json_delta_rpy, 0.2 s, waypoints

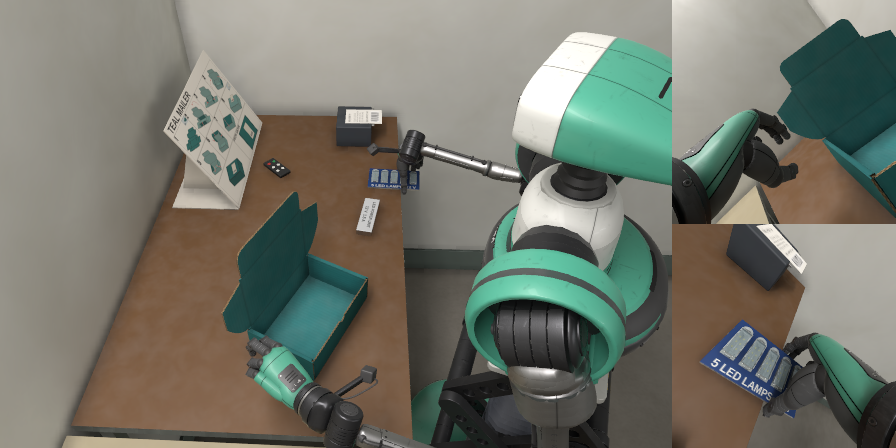R 410 -506 8, -5 -1 -100, 31 -95 -1, 81, tips 15 -3 125, 22 93 126, 6 92 125, -10 40 64, -21 39 57. L 450 250 139, 67 -25 -69, -66 23 -72, 39, tips 15 -20 124, 24 -74 125, 7 -74 126, -10 -40 66, -21 -39 60. Base. Camera 107 677 1028, 29 -65 -71, -92 -39 -2

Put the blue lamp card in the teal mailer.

{"right": {"position": {"x": 0.1, "y": -0.1, "z": 4.7}, "rotation": {"roll": -0.1, "pitch": 0.0, "yaw": 0.2}, "grip": 0.69, "thumb": {"thumb_x": -0.2, "thumb_y": 17.8, "thumb_z": 2.0}, "index": {"index_x": 0.3, "index_y": -7.7, "index_z": 0.8}, "middle": {"middle_x": 0.0, "middle_y": -14.0, "middle_z": -2.0}, "ring": {"ring_x": 0.0, "ring_y": 0.0, "ring_z": -3.0}, "little": {"little_x": 0.5, "little_y": 1.0, "little_z": -2.1}}, "left": {"position": {"x": 0.4, "y": -0.2, "z": -0.3}, "thumb": {"thumb_x": 0.1, "thumb_y": 0.2, "thumb_z": 0.0}, "ring": {"ring_x": 0.0, "ring_y": 0.1, "ring_z": -0.3}, "little": {"little_x": 0.1, "little_y": 0.0, "little_z": 0.1}}}
